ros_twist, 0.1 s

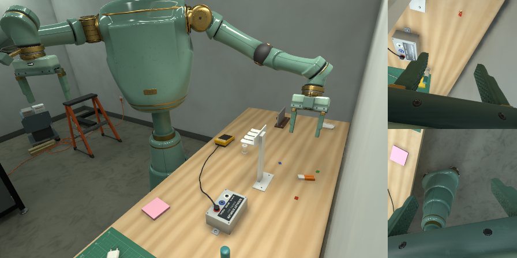R 446 -242 446, 0 0 -100, 0 -100 0, 110. L 411 570 247, 38 -23 -90, 54 84 1, 70. Base. Camera 1116 243 639, -89 -6 -45, -2 100 -9

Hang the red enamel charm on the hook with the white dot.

right_twist: {linear: {x: -0.004, y: -0.005, z: -0.079}, angular: {x: 0.00, y: 0.00, z: 0.00}}
right_gripper: {position: 0.110}
left_twist: {linear: {x: -0.004, y: 0.009, z: -0.091}, angular: {x: 0.00, y: 0.00, z: 0.00}}
left_gripper: {position: 0.070}
cmd_vel: {linear: {x: 0.000, y: 0.000}, angular: {z: 0.00}}
